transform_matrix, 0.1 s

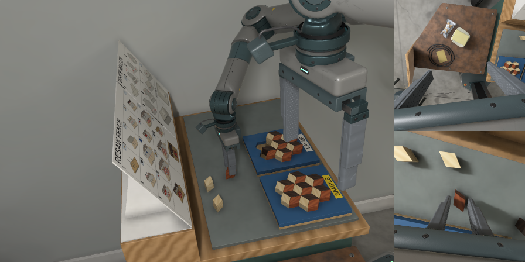R 538 -407 50, 0 0 -100, -16 -99 0, 39. L 646 197 549, 0 0 -100, 0 -100 0, 128. Base. Camera 965 610 955, -26 -79 -56, -91 39 -13
right matrix: 0.987 -0.160 -0.002 0.538 -0.160 -0.987 0.001 -0.407 -0.002 0.000 -1.000 0.050; gripper: 0.039
left matrix: 1.000 0.001 -0.002 0.646 0.001 -1.000 0.001 0.197 -0.002 -0.001 -1.000 0.549; gripper: 0.128
base: 0.000 0.000 0.000

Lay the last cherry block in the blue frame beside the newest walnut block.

right matrix: 0.987 -0.160 -0.001 0.538 -0.160 -0.987 0.000 -0.407 -0.001 0.000 -1.000 0.050; gripper: 0.014
left matrix: 1.000 0.001 -0.002 0.646 0.001 -1.000 0.000 0.198 -0.002 0.000 -1.000 0.550
